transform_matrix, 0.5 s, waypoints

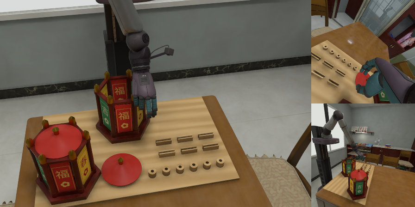R 596 27 999, 1 0 -100, 100 0 1, 37, tips 15 21 124, 24 73 126, 6 73 125, -10 40 66, -21 39 60. Base. Camera 1427 -115 1756, -74 15 -65, 19 98 0
matrix: 0.001 1.000 0.008 0.596 1.000 -0.001 0.001 0.027 0.001 0.008 -1.000 0.999; gripper: 0.037; thumb: 0.015 0.021 0.124; index: 0.024 0.073 0.126; middle: 0.006 0.073 0.125; ring: -0.010 0.040 0.066; little: -0.021 0.039 0.060
base: 0.000 0.000 0.000

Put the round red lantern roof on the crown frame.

matrix: 0.001 1.000 0.000 0.683 1.000 -0.001 0.003 -0.091 0.003 0.000 -1.000 0.891; gripper: 0.038; index: 0.024 0.072 0.126
